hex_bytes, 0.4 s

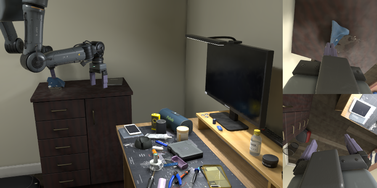R -248 402 1563, 0 100 0, 73 0 -68, 94. L -687 486 2144, 13 99 5, 40 0 -91, 2. Base. Camera 550, 0 28 96, 100 2 0

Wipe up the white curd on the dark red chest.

80080080080080080000085B7725F6800800800FFF800800800
